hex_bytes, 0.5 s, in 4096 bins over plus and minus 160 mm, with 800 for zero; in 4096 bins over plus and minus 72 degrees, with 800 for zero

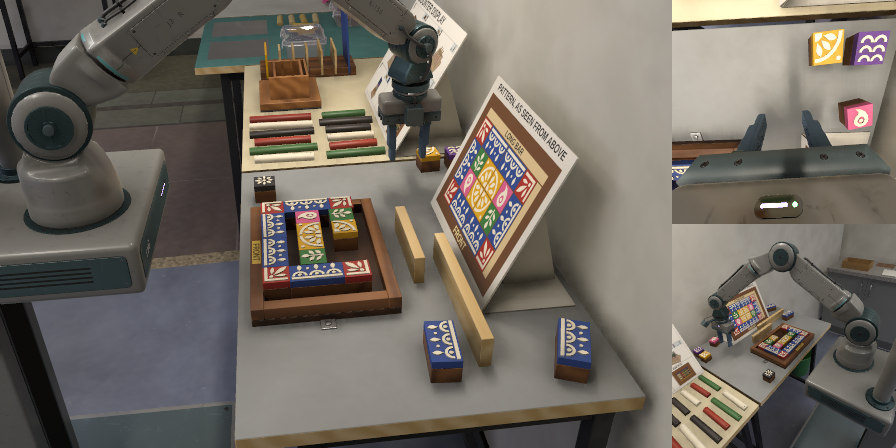R 124 556 1190, -1 100 7, 99 0 15, 49. Base. Camera 640, -1 52 86, 100 3 0

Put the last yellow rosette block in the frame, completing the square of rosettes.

B9FB0289080882B7F08D4800800800
